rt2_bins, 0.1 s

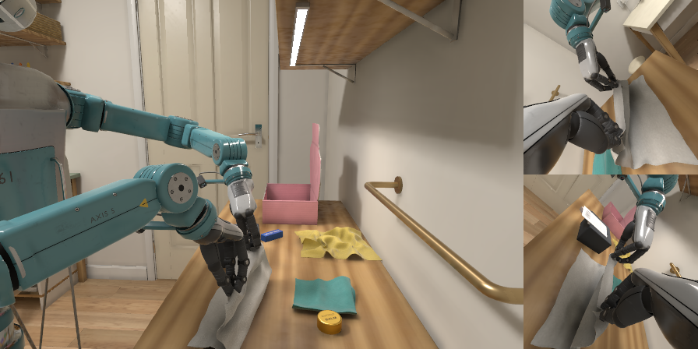R 550 -50 90, 20 -7 -98, 47 88 3, 0, tips 14 37 125, 21 49 125, 4 47 126. L 570 92 104, 24 2 -97, -26 96 -5, 0, tips 13 -39 124, 24 -44 124, 4 -50 126. Base. Camera 637 -543 378, -7 98 -19, 100 7 0

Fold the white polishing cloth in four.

0 133 128 129 128 128 128 255 128 128 128 128 128 128 128 128 128 133 128 129 128 128 128 253 128 128 128 128 128 128 128 128 128 128 128 128
